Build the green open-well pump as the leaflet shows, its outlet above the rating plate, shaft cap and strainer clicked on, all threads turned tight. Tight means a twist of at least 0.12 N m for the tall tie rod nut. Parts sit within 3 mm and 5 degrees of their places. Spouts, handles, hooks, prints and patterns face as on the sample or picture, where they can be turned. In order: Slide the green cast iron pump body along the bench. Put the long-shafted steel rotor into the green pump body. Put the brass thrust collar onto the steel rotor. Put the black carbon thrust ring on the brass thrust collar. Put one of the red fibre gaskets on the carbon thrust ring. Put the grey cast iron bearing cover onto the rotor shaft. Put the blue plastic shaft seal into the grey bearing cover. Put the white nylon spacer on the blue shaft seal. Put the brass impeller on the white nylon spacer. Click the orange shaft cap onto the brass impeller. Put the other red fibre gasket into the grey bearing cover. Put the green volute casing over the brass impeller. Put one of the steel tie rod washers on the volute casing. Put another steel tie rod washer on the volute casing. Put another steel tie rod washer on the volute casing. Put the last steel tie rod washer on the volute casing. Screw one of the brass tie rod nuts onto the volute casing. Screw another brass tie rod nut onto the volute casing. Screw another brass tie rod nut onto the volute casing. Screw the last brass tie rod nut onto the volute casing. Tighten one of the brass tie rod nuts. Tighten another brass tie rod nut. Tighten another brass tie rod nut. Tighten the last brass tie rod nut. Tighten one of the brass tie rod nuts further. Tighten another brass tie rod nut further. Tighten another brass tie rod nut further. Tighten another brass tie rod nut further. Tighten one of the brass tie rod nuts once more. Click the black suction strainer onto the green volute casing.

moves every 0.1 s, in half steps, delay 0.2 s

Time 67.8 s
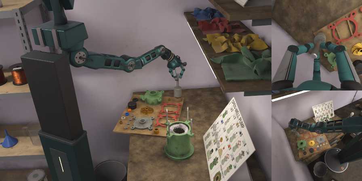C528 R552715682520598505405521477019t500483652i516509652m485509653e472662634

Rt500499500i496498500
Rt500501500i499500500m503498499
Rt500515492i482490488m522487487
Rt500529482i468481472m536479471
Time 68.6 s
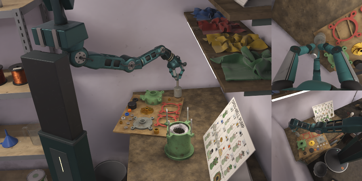C528 R552715683520598505405520477009t500487652i510506651m488507652e472662634

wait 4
R500496500
hold
hold
R500492500
R499480499e499484501
R500462500t500528482i469482473m536479469e499466501
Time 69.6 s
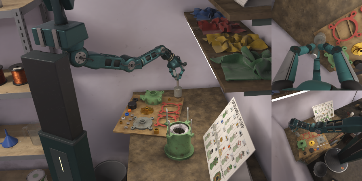C528 R552715682519598505405520477009t500487652i510506651m488507652e472661634

R501440501t500531478i465480467m539477462e499454501
R500424500t500534475i462478462m542476457e500454503
R497422497t500535473i461478459m543475454e499458501
R496434496e499460501
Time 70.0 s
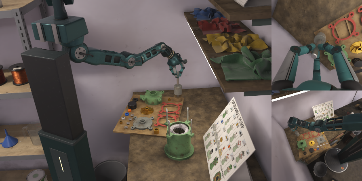C528 R552709683519598505405520477009t500487652i510506651m488507652e472656634

R497444497e499458501
R497450500e499456501
R497450500e499456501
R496456499e499456501
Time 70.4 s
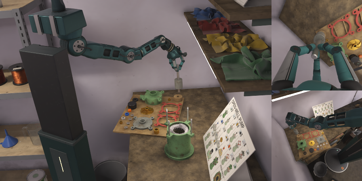C528 R552696683519598505405520477009t500487651i510506651m488507652e472645634

R497470497e499470501
hold
hold
R497488500i461478460m544475453
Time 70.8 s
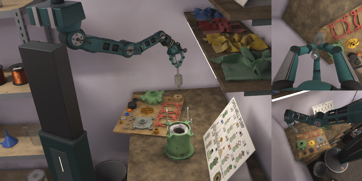C528 R552692683520598505405520477009t500487651i510506651m488507652e472639634

hold
R494488497
R494474489500502497500
R493458479501504499500
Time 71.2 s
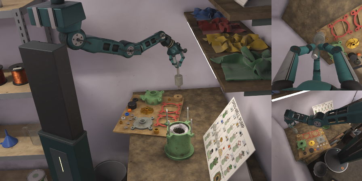C528 R552692683520598505405520477009t500487651i510506651m488507652e472639634

R490446456501510501500
R484444428501514504500
R478448405501518504500
R477450393503522503500
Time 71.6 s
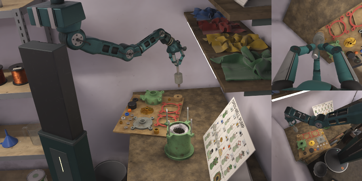C528 R551686677519598505404520481009t500487651i510506651m488507652e471643631

R477456387504524504500
R477460387503524506500
R478468388501522507500
R480470387501522507500
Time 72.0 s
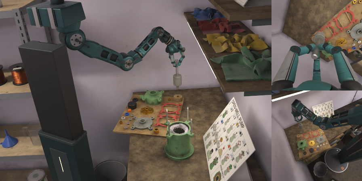C528 R547679655516599504401517497009t500487651i510506651m488507652e470654622

R480472384503524506500t500534474i461479461m544475452
R480472384501524504500
R480474384500524506500
R481476386500524506500
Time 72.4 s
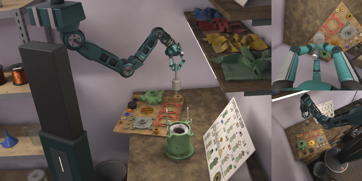C528 R544675632513599504402512514009t500487651i510506651m488507652e470659612

R481478386500524506500
R483478387500524506500
R484478386500524506500
R484480386500524506500
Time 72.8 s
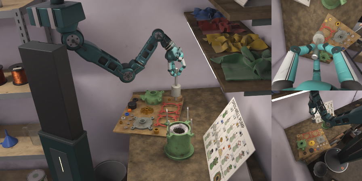C528 R540672608509600502405508530009t500487651i510506651m488507652e471662601

R484482386500524506500
R484482386500522506500
R485484387500522506500i461479461m544475451
R488488387500524506500
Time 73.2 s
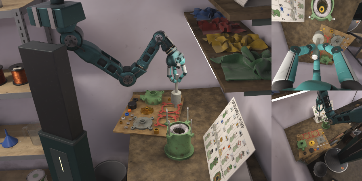C528 R538670584505600501411504546009t500488651i510506651m488507652e473661590

R488494393499524504500
R488500404499520504500
R493510431499514504500
R496516462499508501500i461479461m544475450
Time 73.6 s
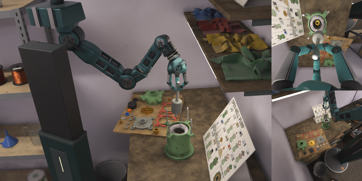C528 R536670561502600501420501560009t500488651i510506651m488507652e475660578

R496510487i461479462m544475450
Ri461479462m544475450
Ri461479461
Rt500533475i461479461
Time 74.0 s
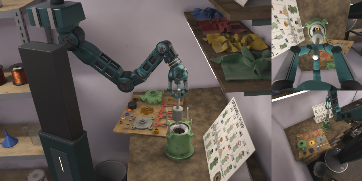C528 R536674553501600500423501564009t500488651i510506651m488507652e473661573

Ri461479461m545475450
Ri461479462m545475450
Ri461479462m545475450
Ri461479461m545475449
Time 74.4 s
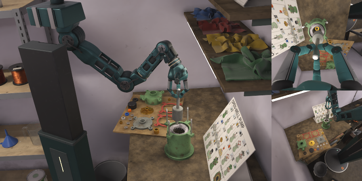C528 R536674553501600500423501564009t500488651i510506651m488507652e473661574

Ri461479461m545475449
Ri461479461m545475449
Ri461480461m545475449
Ri461480461m545475449
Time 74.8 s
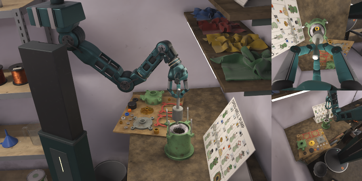C528 R536674553501600500423501564009t500488651i510506651m488507652e473661574

Ri461480462m545475449
R494490500i461480462m545476449
Ri461480462m545476449
Ri461480462m545476449
Ri461480462m545476449
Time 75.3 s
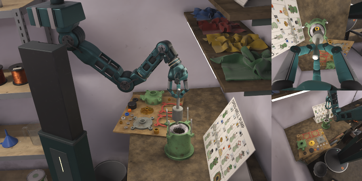C528 R536674553501600500423501564009t500488651i510506651m488507652e473661574

Ri461480462m545476449
R496494501i461480462m545476449
R494504503497500494500i461480462m545476449
R493518504497500492500i461480462m545476449
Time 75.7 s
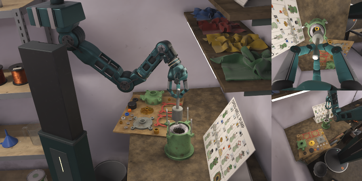C528 R536674553501600500423501564009t500488651i510506651m488507652e473661574

R493534504497500492500i461480462m545476448
R496542501t500533476i461480462m545476448
R496540501i461480462m545476448
R497532500i461480462m545476448
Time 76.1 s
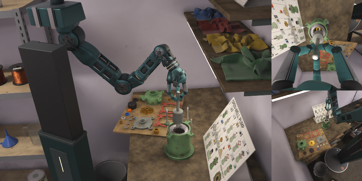C528 R535680553505600498423505564009t500488651i510506651m488507652e469665575

R497532500i461480462m545476448
R497532500i461480462m545476448
R496526501i461480462m545476448
R496526501i461480462m545476448
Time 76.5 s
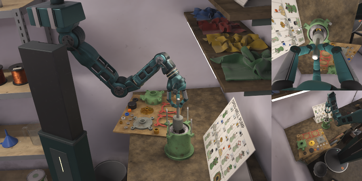C528 R536689553506600498423506564009t500488651i510506651m488507652e464669576

R496536501i461480462m545476448
R494546500i461480463m545476448
R493548501i461481463m545476448
R493550501i461481463m545476448
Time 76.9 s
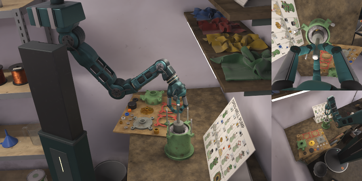C528 R536698553506600498423506564009t500488651i510506651m488507652e461672576

R499524501i461480462m545476447
R496514501i461481462m545476447
R496516501i461481462m545476447
R493524501i461481462m545476447
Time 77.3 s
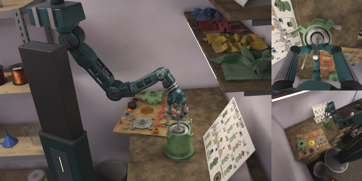C528 R536708553506600498423506564009t500488651i510506651m488507652e457674577

R496524501i461481462m545476447
R496516501i461481462m545476447
R496504501i461481462m545476447
Ri461481462m545476447
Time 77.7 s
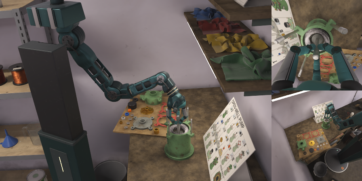C528 R535714553506600498423506564008t500488651i510506651m488507652e455675577

Ri461481463m545476447
Ri461481463m545476447
R499512501500500500500t500521488i473487481m533483473
Rt500504499i495497498m507496497
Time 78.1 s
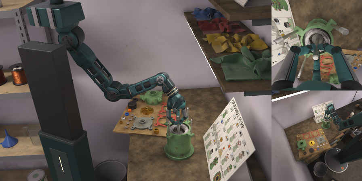C528 R535714553507600498423507564008t500488651i510506651m488507652e455676577

R496514501t500499500i501500500m499500500
Rt500499500
R499512501t500499499i502501500m499500500
Rt500499499i502501500m499501499
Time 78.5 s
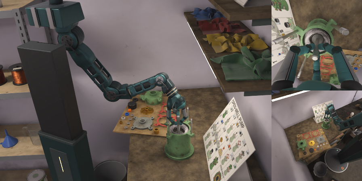C528 R535715553508600497423507564013t500485652i511506652m486508653e455676577

Rt500493499i508505500m493504499
Rt500485500i513507500m487507499
R499492501t500486501i511506501m490506500
R500478500t500494501i507504501m495503501
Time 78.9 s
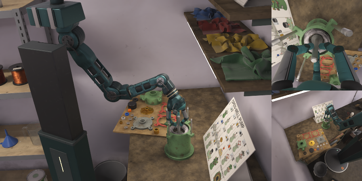C528 R535716553507600498423507564023t500480651i516509651m482510652e455676577

R501456499
R501432499
R500418500
R499418504500502500500
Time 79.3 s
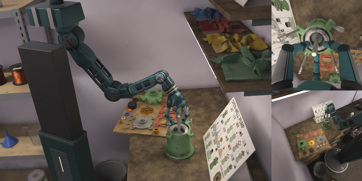C528 R535709553507600497423507564042t500470652i525514652m474515653e456675577

R490432518501504501500
R478448545501510501500
R465470572503518503500
R455492591501524504500
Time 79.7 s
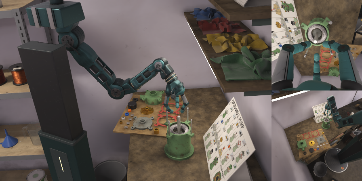C528 R534694556507600498425507566042t500471652i525514652m475515653e461672577

R449516596503528506500
R448540592504532504500
R448560581504534504500
R452576568501532504500
